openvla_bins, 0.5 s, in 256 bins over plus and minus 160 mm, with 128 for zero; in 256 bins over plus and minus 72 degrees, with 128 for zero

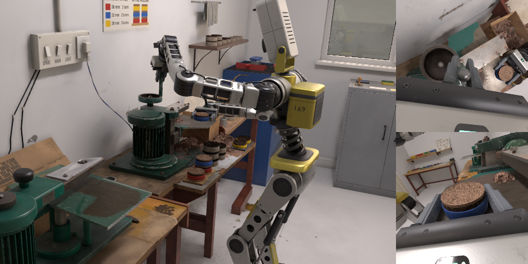R 20 -72 2111, -22 28 -93, -97 -12 20, 84. L -176 -246 1968, -26 65 71, 91 -8 40, 17. Base. Camera 1518, 5 -95 -30

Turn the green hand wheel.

182 102 162 159 132 122 233 91 120 148 128 128 128 21 128 128 128
